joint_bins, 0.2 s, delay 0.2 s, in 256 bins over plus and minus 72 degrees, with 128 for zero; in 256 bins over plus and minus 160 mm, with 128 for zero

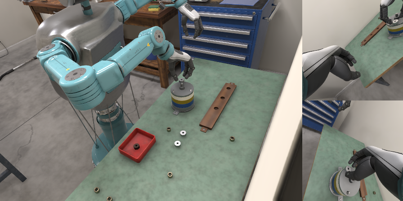R joints 108 35 -89 113 74 -63 40, 500 -44 120, 0 -1 -100, 72 69 -1, 25, tips 15 27 125, 24 67 125, 6 67 125. L joints 119 67 -90 129 78 -74 52, 470 230 170, 0 0 -100, -97 25 0, 30, tips 15 -24 125, 23 -70 126, 6 -69 125. Torso joints 234. Base. Camera 722 -700 606, -38 66 -65, 91 39 -14

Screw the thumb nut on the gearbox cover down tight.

118 121 141 109 150 111 73 69 128 128 128 128 128 128 129 128 128 128 128 128 128 128 128 128 81 128 128 128 128 128 128 128 128 128 128 128 128 128
